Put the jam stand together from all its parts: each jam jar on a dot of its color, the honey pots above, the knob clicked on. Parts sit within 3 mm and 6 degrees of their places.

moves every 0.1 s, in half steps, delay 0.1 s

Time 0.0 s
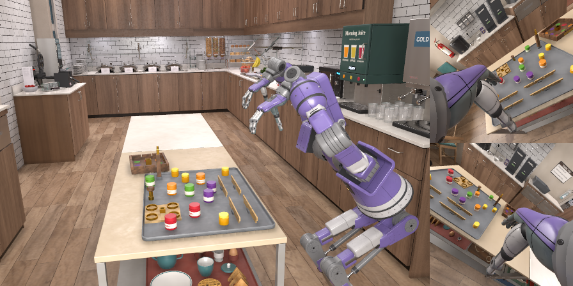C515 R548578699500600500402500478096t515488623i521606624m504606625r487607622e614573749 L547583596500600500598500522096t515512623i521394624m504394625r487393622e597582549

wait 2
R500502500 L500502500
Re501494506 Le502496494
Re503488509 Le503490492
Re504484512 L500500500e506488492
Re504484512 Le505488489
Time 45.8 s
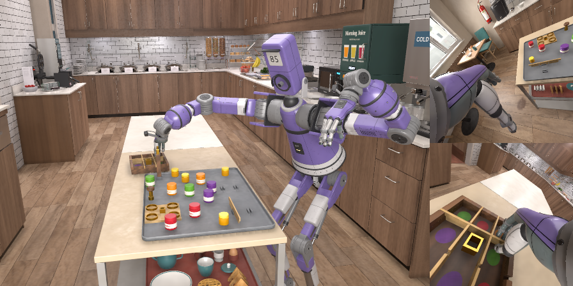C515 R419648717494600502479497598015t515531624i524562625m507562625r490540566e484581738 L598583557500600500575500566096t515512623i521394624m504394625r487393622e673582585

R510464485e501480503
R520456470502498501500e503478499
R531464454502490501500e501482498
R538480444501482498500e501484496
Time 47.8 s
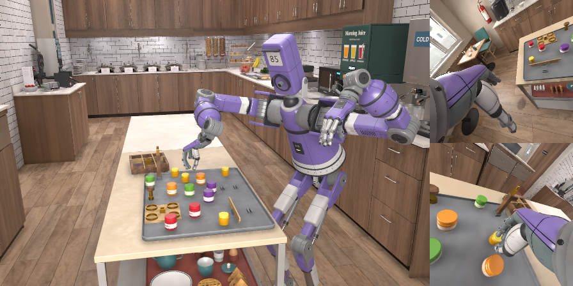C515 R472636638497600500411497546016t515531624i524562625m507562625r490540566e485570696 L598583557500600500575500566096t515512623i521394624m504394625r487393622e673582585

R560496408500470500500
R562496405498470499500
R563498407499470497500
R564498406499470497500e541502426
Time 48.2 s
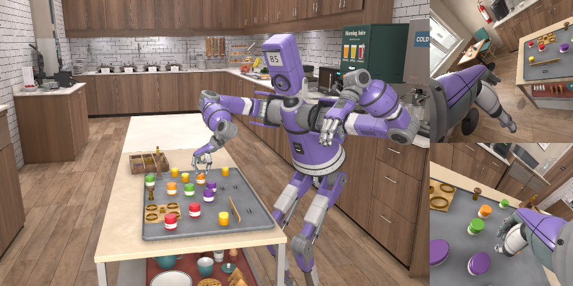C515 R487636616498600500403498523016t515531624i524562625m507562625r490540566e491571680 L598583557500600500575500566096t515512623i521394624m504394625r487393622e673582585

R562496405498470499500e546496429
R562496405500470500500
R560496408500468500500
R558500411499468497500
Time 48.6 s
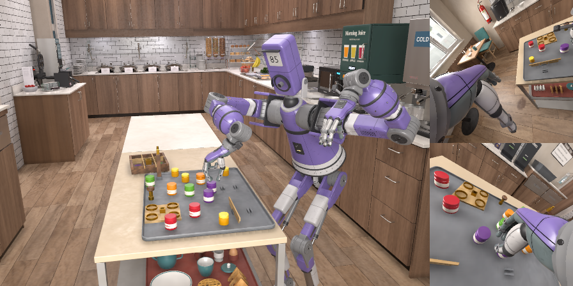C515 R500635596499600500400499501016t515531624i524562625m507562625r490540566e502571665 L598583557500600500575500566096t515512623i521394624m504394625r487393622e673582584

R550502423499470497500
R545506434498474499500e534526465
R535516449497484501500e527538470
R524528461e525548474
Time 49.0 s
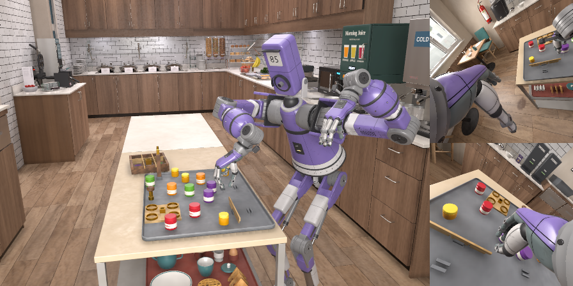C515 R510636582500600500401500484016t515531624i524562625m507562625r490540566e510577657 L598583557500600500575500566096t515512623i521394624m504394625r487393622e673582585

R513530477e516540484
R504524493500500500500e504532493
R499514502e498522499
R499508502e497518501
